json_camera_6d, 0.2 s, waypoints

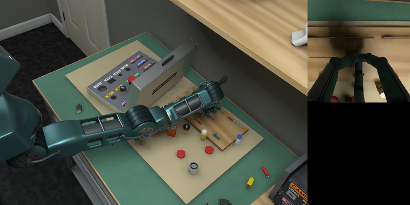R 225 30 1297, 19 52 83, 19 81 -55, 0, tips 0 -7 152, 6 4 152, -8 5 152. Base. Camera 1900, 1 -67 -75
{"arm": {"position": [0.225, 0.030, 1.297], "rotation": [0.964, -0.260, -0.051, 0.190, 0.812, -0.553], "gripper": 0.000, "thumb": [0.000, -0.007, 0.152], "index": [0.006, 0.004, 0.152], "middle": [-0.008, 0.005, 0.152]}, "base": [0.000, 0.000, 0.000]}

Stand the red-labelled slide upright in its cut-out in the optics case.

{"arm": {"position": [0.226, 0.012, 1.286], "rotation": [0.918, -0.397, -0.028, 0.312, 0.762, -0.567], "gripper": 0.000, "thumb": [0.000, 0.002, 0.147], "index": [-0.004, -0.002, 0.145], "middle": [0.003, -0.001, 0.145]}, "base": [0.000, 0.000, 0.000]}
